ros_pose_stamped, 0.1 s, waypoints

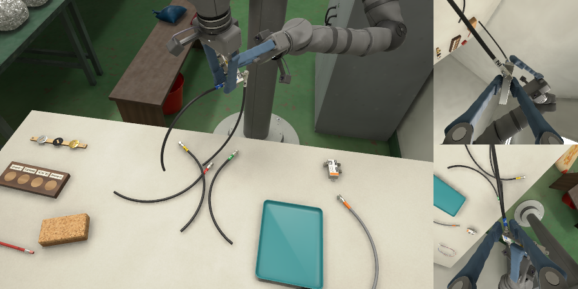R 663 -76 265, -11 8 -99, -65 -76 1, 18. L 611 -69 278, 75 -65 13, 34 55 76, 16. Camera 1228 13 753, -61 -13 -78, -16 99 -4
right_pose: {position: {x: 0.6631, y: -0.0756, z: 0.2652}, orientation: {x: -0.936, y: 0.344, z: 0.067, w: 0.018}}
right_gripper: {position: 0.0181}
left_pose: {position: {x: 0.6115, y: -0.0693, z: 0.2776}, orientation: {x: 0.471, y: 0.459, z: 0.062, w: 0.751}}
left_gripper: {position: 0.0164}

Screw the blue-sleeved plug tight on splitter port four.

right_pose: {position: {x: 0.6628, y: -0.0755, z: 0.2649}, orientation: {x: -0.935, y: 0.348, z: 0.062, w: 0.022}}
left_pose: {position: {x: 0.6222, y: -0.0557, z: 0.2884}, orientation: {x: 0.312, y: 0.580, z: -0.163, w: 0.735}}
left_gripper: {position: 0.0002}
